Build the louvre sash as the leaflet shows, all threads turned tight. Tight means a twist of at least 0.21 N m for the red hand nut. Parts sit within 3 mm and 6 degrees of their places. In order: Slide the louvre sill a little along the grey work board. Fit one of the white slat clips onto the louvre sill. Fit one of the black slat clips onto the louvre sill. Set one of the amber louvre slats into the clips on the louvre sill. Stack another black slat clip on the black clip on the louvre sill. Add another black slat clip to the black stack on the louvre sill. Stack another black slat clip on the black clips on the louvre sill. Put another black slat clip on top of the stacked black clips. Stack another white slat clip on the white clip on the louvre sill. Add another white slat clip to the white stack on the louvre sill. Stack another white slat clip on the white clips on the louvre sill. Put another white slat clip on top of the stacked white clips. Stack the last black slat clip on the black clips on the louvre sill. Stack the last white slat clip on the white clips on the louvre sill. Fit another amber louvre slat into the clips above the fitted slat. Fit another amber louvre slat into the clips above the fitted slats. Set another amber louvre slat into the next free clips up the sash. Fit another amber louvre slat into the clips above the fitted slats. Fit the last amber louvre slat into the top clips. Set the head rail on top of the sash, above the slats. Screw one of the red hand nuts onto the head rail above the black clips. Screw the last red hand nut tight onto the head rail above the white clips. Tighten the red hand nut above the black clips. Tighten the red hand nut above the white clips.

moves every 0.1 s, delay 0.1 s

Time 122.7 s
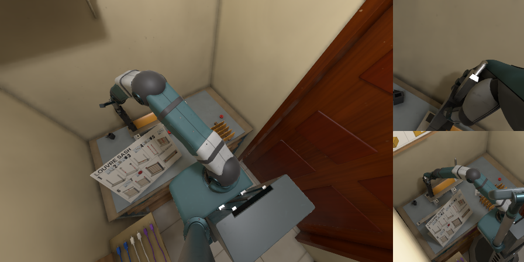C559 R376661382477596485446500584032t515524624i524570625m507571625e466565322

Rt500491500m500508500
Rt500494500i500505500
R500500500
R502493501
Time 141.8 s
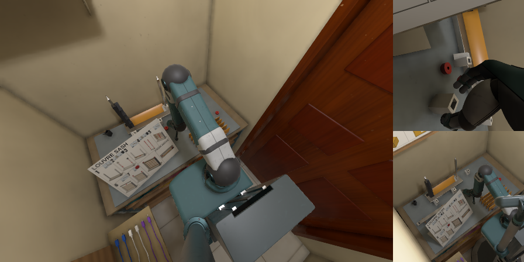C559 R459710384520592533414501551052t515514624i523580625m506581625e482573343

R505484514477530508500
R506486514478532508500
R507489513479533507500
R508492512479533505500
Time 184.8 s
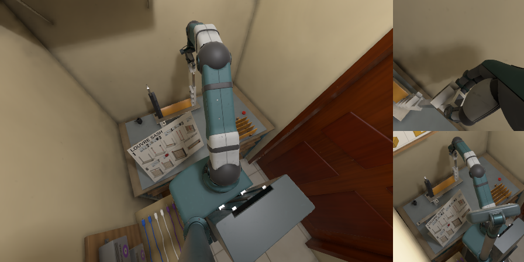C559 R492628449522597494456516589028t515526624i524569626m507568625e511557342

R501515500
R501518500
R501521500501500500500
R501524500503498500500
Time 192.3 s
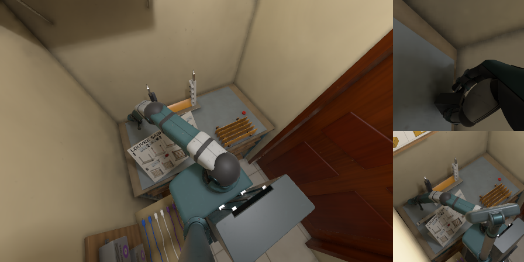C559 R382714401508590542402500519036t515522624i524573625m506573625e457609335

R544498472
R544504472500501500500
R533509479
R520513488499501499500
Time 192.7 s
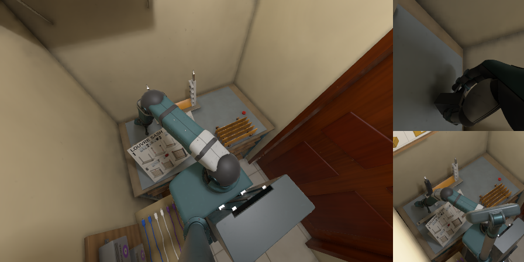C559 R399714390508590542402499520036t515522624i524573625m507573625e460592334

R509513496498502500500
R503510500495505501500
R500505503490512503500
R500502504484519505500
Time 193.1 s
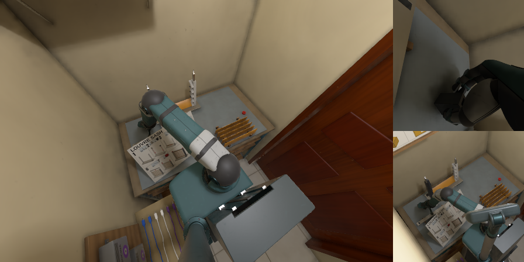C559 R402719388509592537403500525036t515522624i524573625m507573625e460593335

R501501504481525508500
R501501504480528510500
R501500503483527511500
R501499502488521509500t501509498i500496499m500495498
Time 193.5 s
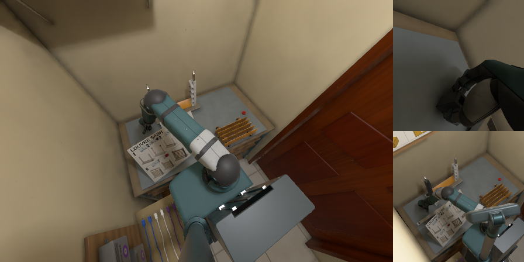C559 R402719389506599509418500558036t514522624i524573625m507573625e461594336

R501500501494512505500t500503500i500499500m500498500
R501501500498504502500t500499500i500501500m500501500
Rt500497500i500504500m500503500
Rt500494500i500506500m500505500
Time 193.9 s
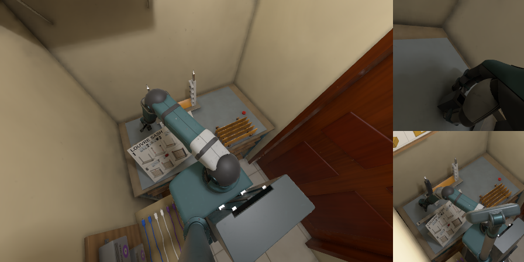C559 R403719389500600500428500569038t514521624i524573625m507574626e462594337

R500500501500500500500t500488500i500511500m500511500
Rt501491500i500507500m500508500
Rm500504500
hold
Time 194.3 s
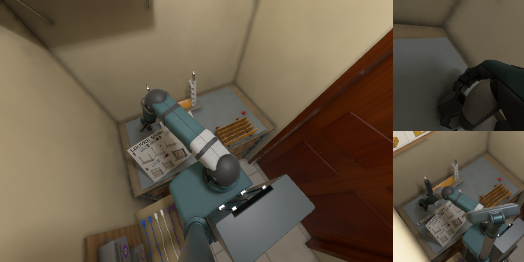C559 R403719389500600500428500569057t515511624i524583625m507584625e462594337

R500497500
R499486500500499500500
R498475500501497498500
R496472500502489492500
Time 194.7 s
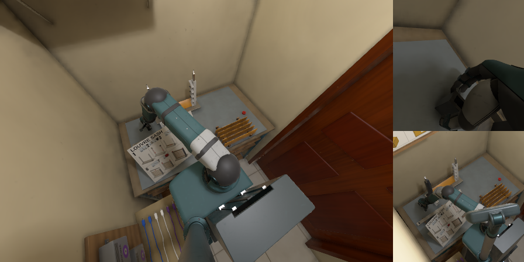C559 R402715389501600500427500569058t515511624i524583625m507583625e463592337

R493476500504480486500t500502500
R490482500505473482500t500506500i500498500m500498500
R490486498505470480500t500503500i500497500m500497500
R492489496504468480500t500505500
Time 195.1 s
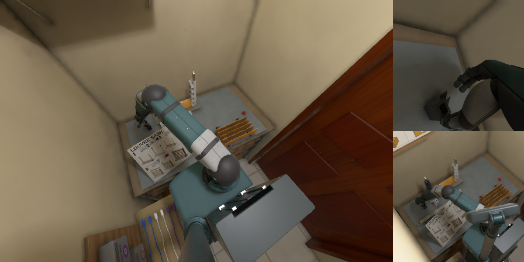C559 R400706389519598509411513545054t515514624i524582625m507582626e463587334

R494492496503467481500t500499500i500499500m500499500
R496494495502467482500t500499500i500499500m500499500
R497494495501467483500
R498494495500466484500
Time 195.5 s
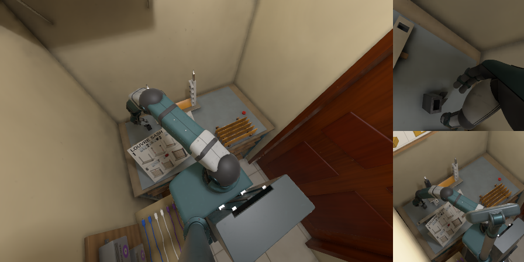C559 R399703388536589527407537502051t515514624i524580625m507581626e460589332

R498495495499466485500
R499495495498466486500
R500495495498466487500
R500495497497471489500
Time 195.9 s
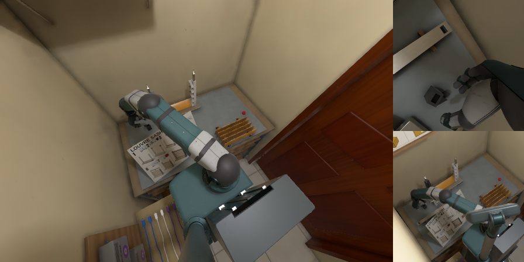C559 R398700387537581545427555460051t515514624i524580625m507580626e457594331

R501497498497478492500
R501499499498488496500
hold
hold
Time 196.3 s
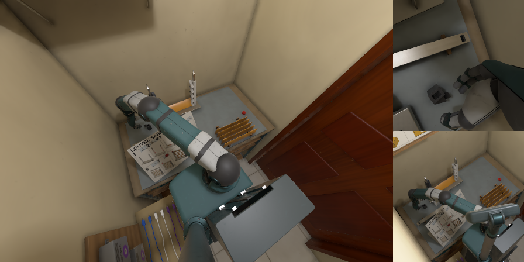C559 R398699386532580552446560441051t515514624i524580625m507580626e456598331

R508509498499505500500
R515519496499509500500
R515524497499509500500
R510523500500507500500
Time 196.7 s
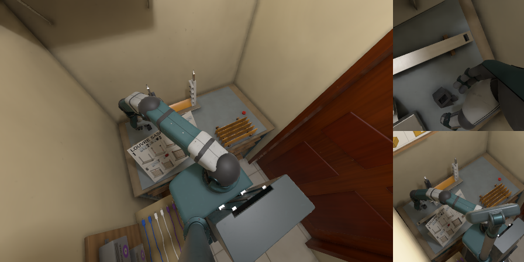C559 R402704385536580548442559445051t515514624i524580625m507580626e456598331

R504523503500504500500
R501521505
R500519505
R499516504
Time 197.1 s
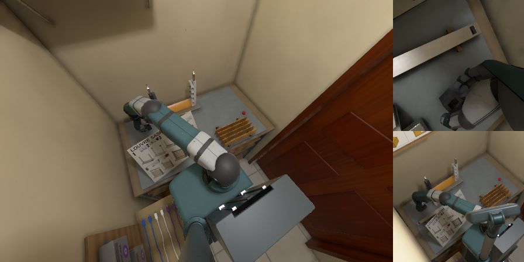C559 R404713386538580546439559447051t515514624i524580625m507580626e456604333

R499510502500501501500
R499505501t500506500i500494500m500494500
R500502501500500500500t500512500i500488500m500488500
R500502500i500488500m500488500
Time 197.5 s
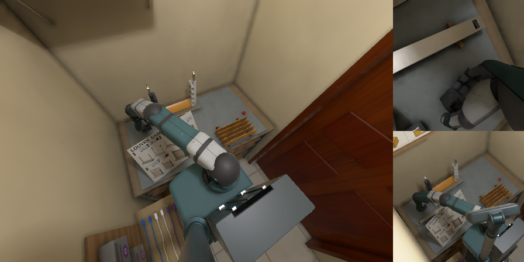C559 R403717387538580546438559448046t515516624i524577625m507577626e456609334

R500501500t499500500i500499500m500499500
Rt500500499i500502499m500501499
Rt501506498i499500499m499500498
Rt501515497i499491499m499491498
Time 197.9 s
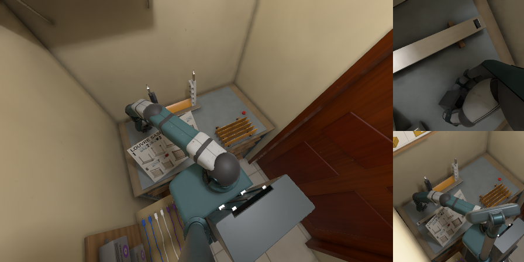C559 R403717387538580546439559448036t515521624i524572625m507572625e456610334

hold
R500498500
R501487501500502501500
R501473502501505501500
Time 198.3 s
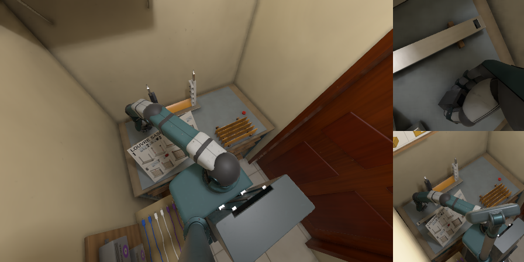C559 R403717387538580546439559448029t515525624i523569626m506569625e456610334

R503459503501512503500
R505452504501520504500
R507444507501527506500
R508439508500531507500
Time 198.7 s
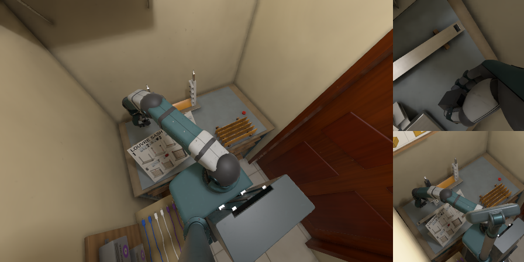C559 R405700388543582539426556463029t515525624i523569626m506569625e458596333

R509435509500533507500
R510435508499532508500
R511435509500532508500
R512435510499532509500
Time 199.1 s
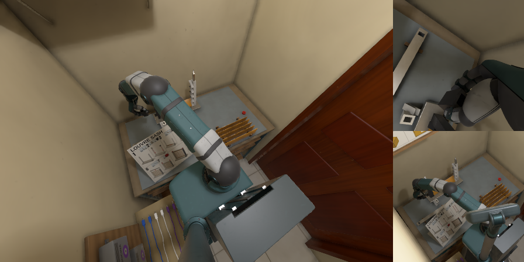C559 R409673391547587518412547501029t515525624i523569626m506569625e466576331

R513436511499532509500
R513437512499533510500
R514438514499533511500
R516439517498533511500
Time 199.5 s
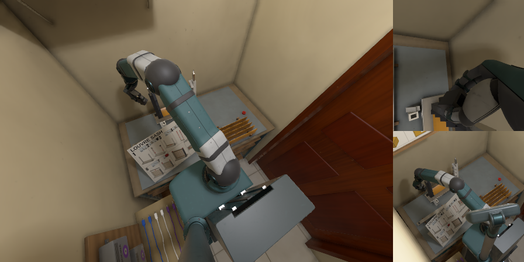C559 R413647395537593497416535542029t515525624i523569626m506569625e476560327

R518444525498533511500
R519453532498532511500
R518469536499528510500
R515484535499522508500
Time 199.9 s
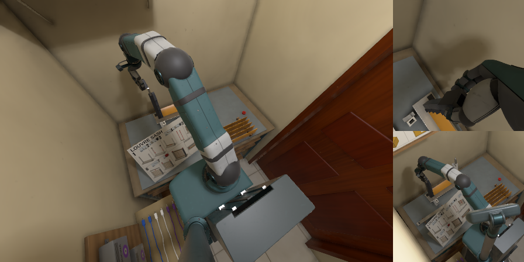C559 R419626405516597481439525575029t515525624i523569626m506569625e485553326

R509499525500513505500
R505509514500506502500
hold
R501503501
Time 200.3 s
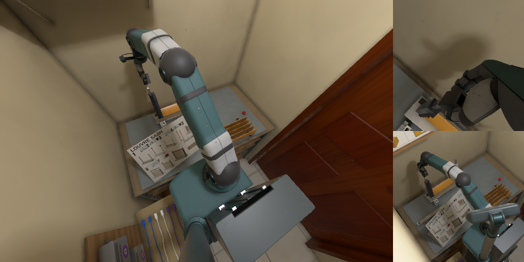C559 R422626413507597479451522585029t515525624i523569626m506569625e487555330

hold
R501501500500500500500
hold
R500505501501501501500
R500509501502501502500
